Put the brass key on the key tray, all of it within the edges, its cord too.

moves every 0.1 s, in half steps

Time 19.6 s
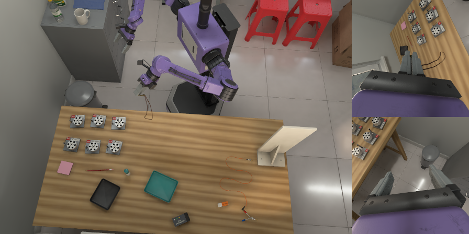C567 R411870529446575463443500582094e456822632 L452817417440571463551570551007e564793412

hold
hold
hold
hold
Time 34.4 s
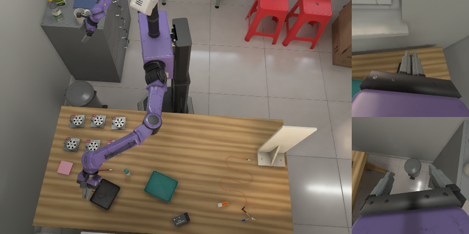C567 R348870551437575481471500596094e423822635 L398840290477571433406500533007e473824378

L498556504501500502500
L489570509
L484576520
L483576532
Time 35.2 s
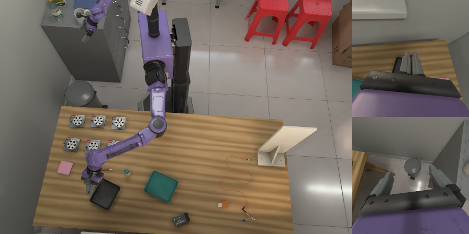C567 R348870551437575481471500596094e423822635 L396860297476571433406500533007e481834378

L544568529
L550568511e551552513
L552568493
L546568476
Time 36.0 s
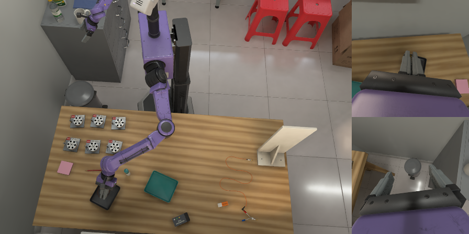C567 R349870551437575481471500596094e423822635 L408883294476571434406500533007e489845380

L473566453
L460562463
L453560475
L450558491
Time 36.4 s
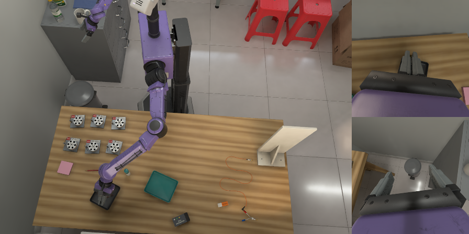C567 R349870551437575481471500596094e423822635 L403894288476571434406500533007e477834378

L447560510
L453564530
L461568543
L476568553
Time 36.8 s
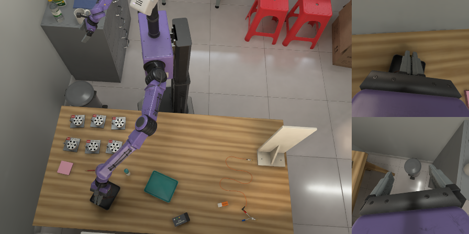C567 R348870551437575481471500596094e423822635 L396904290476571433406500533007e465830378

L493566556500500500500
L510562553
L522558546
L529552534
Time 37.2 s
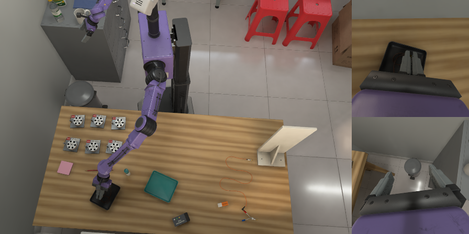C567 R348870551437575481471500596094e423822635 L396914299476571433406500533007e466831378

L531546523
L528538515
L524528508
hold
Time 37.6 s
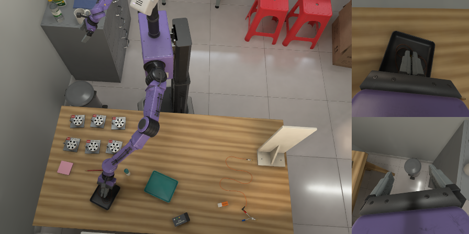C567 R348870551437575481471500596094e423822635 L400921302476571433406500533007e469833378

hold
hold
hold
hold
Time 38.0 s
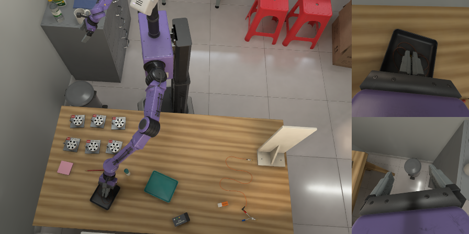C567 R348870551437575481471500596094e423822635 L401922302476571433406500533007e469833378

hold
hold
L500500500500500500508
hold
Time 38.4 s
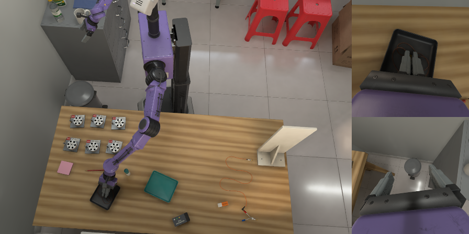C567 R348870551437575481471500596094e423822635 L401922302476571433406500533008e469833378

L500498500500500500503
L501490502
L502476503500500500509
L506452510
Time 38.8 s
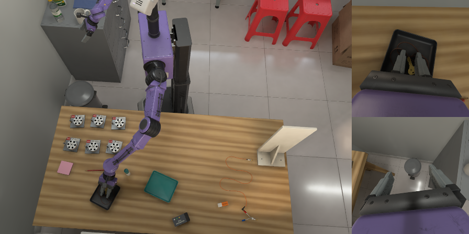C567 R348870551437575481471500596094e423822635 L401921302476571433406500533027e471833378

L506426520500500500512
L509402532e613576514
L511384543500500500508
L517380546
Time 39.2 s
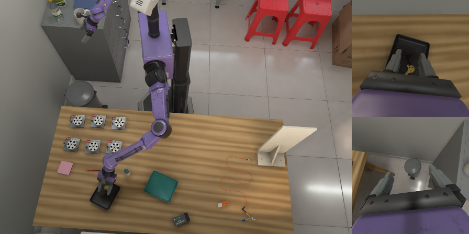C567 R349870551437575481471500596094e423822635 L402908306476571434406499533047e487843379

L520386544498500501503
L518412536
L513438525
L509464514499498498500
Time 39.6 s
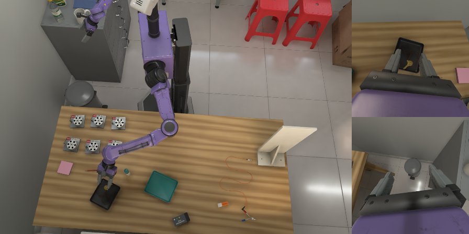C567 R348870551437575481471500596094e423822635 L405893312475571434406499534050e496849382

hold
hold
hold
hold
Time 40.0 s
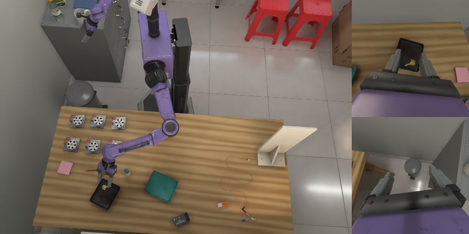C567 R348870551437575481471500596094e423822635 L406890313477571433406500533050e496848382

hold
hold
hold
hold
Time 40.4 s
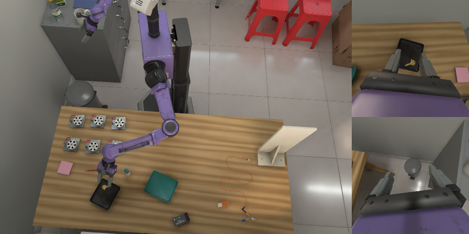C567 R348870551437575481471500596094e423822635 L406890313477571433406500533050e496848382

hold
hold
hold
hold
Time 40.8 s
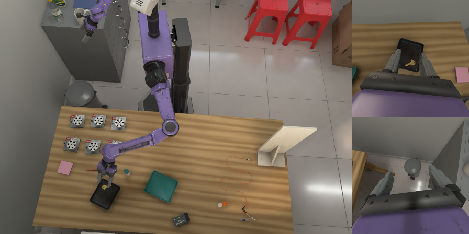C567 R348870551437575481471500596094e423822635 L406890313477571433406500533050e496848382

done
